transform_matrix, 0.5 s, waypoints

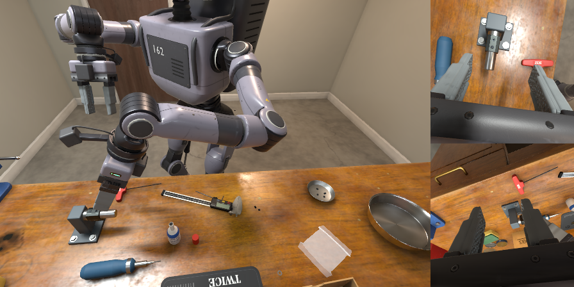R 454 80 206, 27 23 -94, -59 81 3, 50. L 561 275 133, 37 -35 -86, -70 -71 -1, 77. Camera 625 624 497, -59 -48 -65, -64 77 2
right matrix: -0.762 -0.588 0.270 0.454 -0.543 0.809 0.226 0.080 -0.352 0.026 -0.936 0.206; gripper: 0.050
left matrix: 0.610 -0.703 0.366 0.561 -0.610 -0.711 -0.350 0.275 0.506 -0.010 -0.862 0.133; gripper: 0.077

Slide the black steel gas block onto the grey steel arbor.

right matrix: -0.762 -0.588 0.271 0.454 -0.543 0.809 0.225 0.080 -0.352 0.025 -0.936 0.206
left matrix: 0.608 -0.709 0.358 0.499 -0.615 -0.705 -0.352 0.292 0.502 -0.006 -0.865 0.162; gripper: 0.080
